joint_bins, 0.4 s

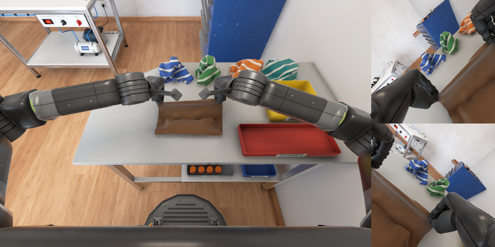R joints 63 42 -72 117 31 -77 63, 490 -119 80, 10 1 -99, 98 16 10, 0, tips 13 38 125, 17 50 125, 3 50 126, -12 47 122, -28 49 109. L joints 72 39 -83 117 32 -76 71, 488 95 81, 10 0 -99, -98 16 -10, 0, tips 14 -39 125, 20 -51 126, 4 -49 125, -13 -47 122, -28 -48 109. Torso joints 278. Base. Head 0 55. Camera 90 0 553, 53 0 -85, 0 -100 0

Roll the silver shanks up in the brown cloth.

128 128 128 129 127 127 128 0 128 128 128 128 128 128 128 128 128 128 128 128 128 128 128 128 128 128 129 128 127 128 0 128 128 128 128 128 128 128 128 128 128 128 128 128 128 128 128 128 128 128 128 128
